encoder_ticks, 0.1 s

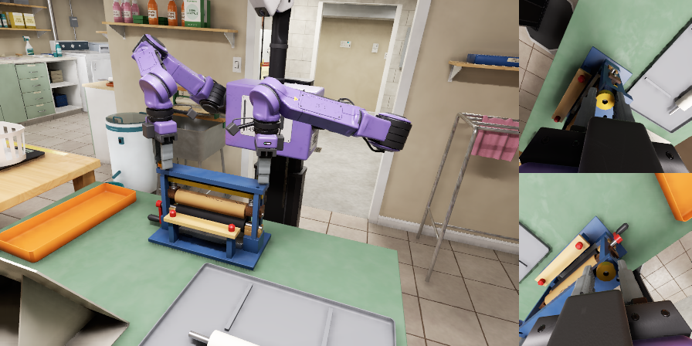R joints 135 32 50 96 -26 -92 102, 512 -160 239, 0 0 -100, -47 -88 0, 39. L joints 96 40 101 106 -35 -128 -130, 460 122 238, 0 0 -100, 89 45 0, 29. Torso joints 724. Base. Camera 1192 385 586, -86 -32 -40, -37 93 6
3579,2413,2620,3138,1748,1001,3204,39,3139,2506,3193,3258,1645,587,568,29,724,0,0,2048

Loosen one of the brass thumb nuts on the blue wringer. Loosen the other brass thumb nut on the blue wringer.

3515,2451,2704,3137,1705,941,2902,18,3206,2510,3116,3255,1638,660,873,18,725,0,0,2048
